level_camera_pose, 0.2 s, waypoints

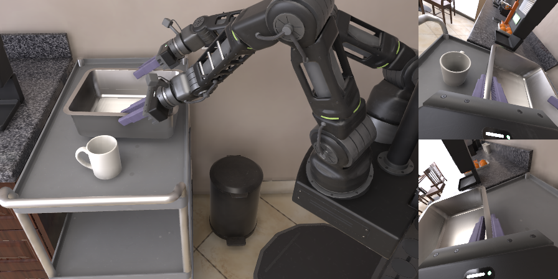R -227 604 1067, -83 55 -2, 5 11 99, 17. L -230 606 823, -82 56 16, 4 -22 98, 17. Camera 1573, 0 64 77, 100 0 0
R443651517417555498505511599017 L443651456418556516504478598017

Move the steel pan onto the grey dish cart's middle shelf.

R453647521417555497504511599000 L452647460418555516504478597000
